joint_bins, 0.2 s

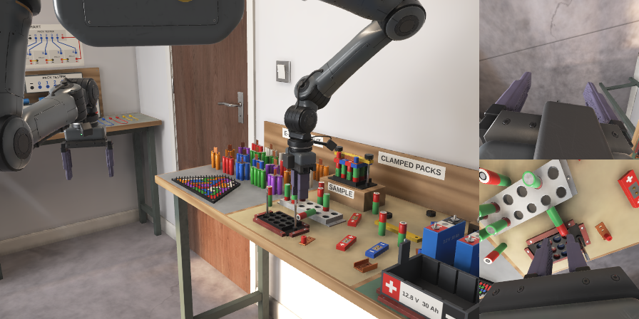R joints 32 75 -86 114 -43 -32 16, 225 -371 95, 0 -1 -100, -99 -15 0, 27. L joints -27 7 -13 130 0 -102 15, 261 186 184, 0 0 -100, 0 -100 0, 94. Torso joints 721. Base. Camera -907 2 523, 95 -17 -27, -18 -98 -2

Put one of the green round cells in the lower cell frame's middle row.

126 121 123 103 142 142 67 74 128 128 128 128 128 128 128 255 128 128 128 128
